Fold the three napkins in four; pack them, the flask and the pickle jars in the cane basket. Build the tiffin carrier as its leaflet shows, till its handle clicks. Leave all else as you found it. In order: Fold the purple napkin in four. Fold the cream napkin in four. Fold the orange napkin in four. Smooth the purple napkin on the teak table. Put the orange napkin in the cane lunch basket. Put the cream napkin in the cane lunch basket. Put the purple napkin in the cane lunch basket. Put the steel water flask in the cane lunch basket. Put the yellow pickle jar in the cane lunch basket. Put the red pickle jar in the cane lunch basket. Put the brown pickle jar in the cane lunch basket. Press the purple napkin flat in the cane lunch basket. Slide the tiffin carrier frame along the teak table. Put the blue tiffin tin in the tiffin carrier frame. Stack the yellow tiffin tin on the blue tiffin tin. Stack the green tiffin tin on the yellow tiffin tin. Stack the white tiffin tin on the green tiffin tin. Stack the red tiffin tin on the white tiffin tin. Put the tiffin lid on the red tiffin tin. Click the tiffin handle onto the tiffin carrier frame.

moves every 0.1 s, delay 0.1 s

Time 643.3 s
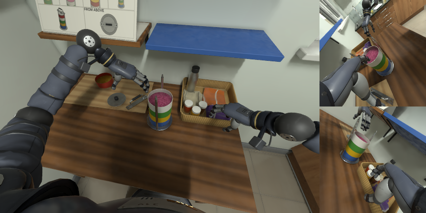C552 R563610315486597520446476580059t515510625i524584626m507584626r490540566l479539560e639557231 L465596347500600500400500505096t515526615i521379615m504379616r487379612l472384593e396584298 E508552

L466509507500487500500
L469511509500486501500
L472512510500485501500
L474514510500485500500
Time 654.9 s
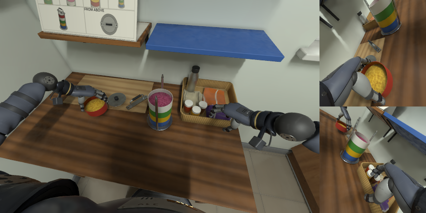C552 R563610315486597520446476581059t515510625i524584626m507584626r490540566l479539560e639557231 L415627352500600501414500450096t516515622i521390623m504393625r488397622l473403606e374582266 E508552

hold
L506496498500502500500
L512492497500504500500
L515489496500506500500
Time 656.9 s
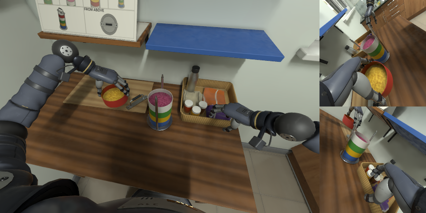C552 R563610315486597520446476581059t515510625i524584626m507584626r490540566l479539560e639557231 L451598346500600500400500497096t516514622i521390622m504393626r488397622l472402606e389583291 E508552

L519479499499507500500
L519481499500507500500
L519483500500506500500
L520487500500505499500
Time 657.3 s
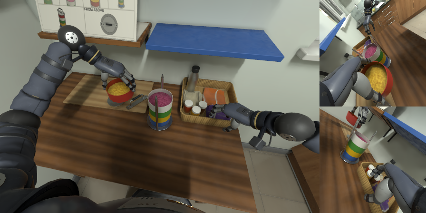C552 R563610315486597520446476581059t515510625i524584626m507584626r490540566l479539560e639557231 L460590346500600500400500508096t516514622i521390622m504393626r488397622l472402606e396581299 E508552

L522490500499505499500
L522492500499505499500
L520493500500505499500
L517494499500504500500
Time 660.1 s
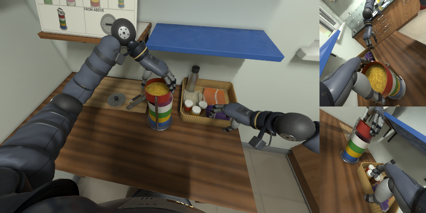C552 R563610315486597520446476581059t515510625i524584626m507584626r490540566l479539560e639557231 L500587340500600498402501520096t516514622i521390622m504393626r488396622l472402606e422582314 E508552

L503503499
Lr503507501
hold
hold
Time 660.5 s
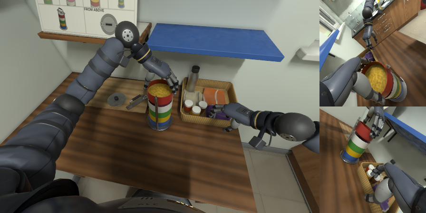C552 R563610315486597520446476581059t515510625i524584626m507584626r490540566l479539560e639557231 L501588340500600498402501520096t516514622i521390622m504393626r488396622l472402606e423583314 E508552

hold
L500500500501501500500
L500501500
L500502499
L500502499
L500501500
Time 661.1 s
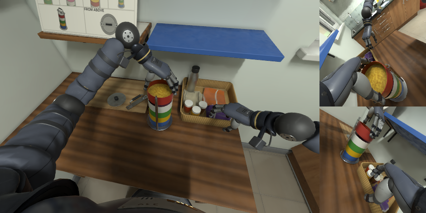C552 R563610315486597520446476581059t515510625i524584626m507584626r490540566l479539560e639557231 L501589340500600499402500521096t516514622i521390622m504393626r488396622l472402606e423584313 E508552

L500501500i496531506
L500502500
L500502500
L499502500
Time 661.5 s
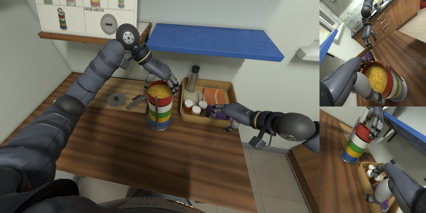C552 R563610315486597520446476581059t515510625i524584626m507584626r490540566l479539560e639557231 L501590340500600499402500521096t516514622i521390622m504393626r488396622l472402606e423584313 E508552

L499502499
L500502499
L500502500
L500502500
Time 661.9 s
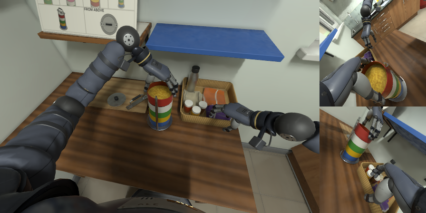C552 R563610315486597520446476581059t515510625i524584626m507584626r490540566l479539560e639557231 L501592340500600499402500520096t516514622i521390622m504393626r488396622l472402606e422585313 E508552

L500502499
L500502499
L500503500
L500504500
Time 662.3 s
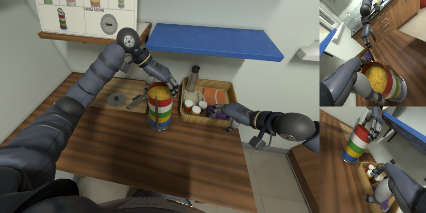C552 R563610316486597520446476581059t515510625i524584626m507584626r490540566l479539560e639557231 L501593340501600499402501521096t516514622i521390622m504393625r488396622l472402606e422585312 E508552

hold
L500499500500500500500
L500499501500500501500t495471502i497531506m503523501r502508502
hold
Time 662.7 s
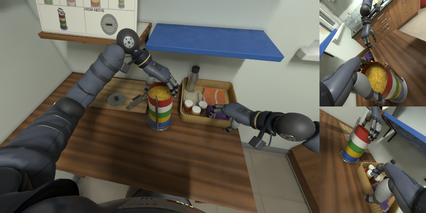C552 R563610315486597520446476581059t515510625i524584626m507584626r490540566l479539560e639557231 L501593340501600500402501521096t516514622i521390622m504393626r489396622l472402606e422585312 E508552

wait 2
Li496531506r501507501
L499501499t496478503i497523506m502517501r501505501
L499501499499500501500t499493502i499508503m501506501r500502500l500499500
Lt500501500i500499500m500499500r500499500
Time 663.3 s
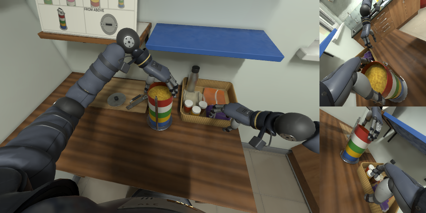C552 R563610316486597520446476580059t515510625i524584626m507584626r490540566l479539560e639557231 L501593340501600499402501521096t516514622i522388622m504392625r488396622l472402605e422585312 E508552

Lt500502499i500499499m500498499r500498499l500498499
Lt500501500i500498498m500496498r500496498l500497499
Lt500501499i500497497m500496497r501495498l500497498
Lt500507495i499491493m500492494r500490495l500490493
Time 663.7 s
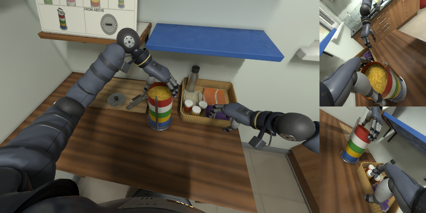C552 R563610316486597520446476581059t515510625i524584626m507584626r490540566l479539560e639557231 L501593340500600499402500521096t516518621i522387620m504389624r488392621l472400605e422585312 E508552

Lt499508494i499494496m500495496r500493496
Lt499503497i499499499m500498498r499495497
Lt499499500i500504503
Lt503498501
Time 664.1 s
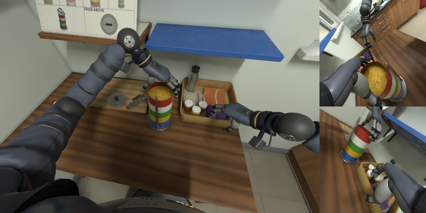C552 R563610316486597520446476581059t515510625i524584626m507584626r490540566l479539560e639557231 L501593340500600499402500521096t515523617i521383617m504384620r488385617l473393600e422585313 E508552

Lt503498501l499496497
Lt500501500i500496497m500495497r500494496l499491493
Lt495504498
Lt496504497
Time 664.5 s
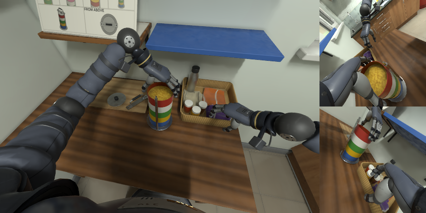C552 R563610316486597520446476581059t515510625i524584626m507584626r490540566l479539560e639557231 L501593340500600499402500521096t516523617i521382617m504381618r488380614l472386595e422585313 E508552

Lt497503498r500499499l499497497
Lt500501499
Lt502501499l500499499
hold
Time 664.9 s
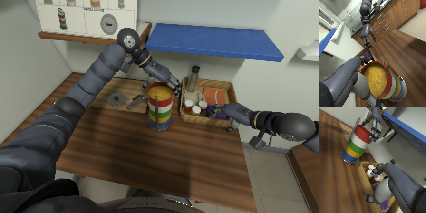C552 R563610316486597520446476581059t515510625i524584626m507584626r490540566l479539560e639557231 L501593340500600499402500521096t515526615i521380615m504380617r488379613l472385594e422585313 E508552

L500499500
L500496500
L500489500
L499482500
L494481501500499500500
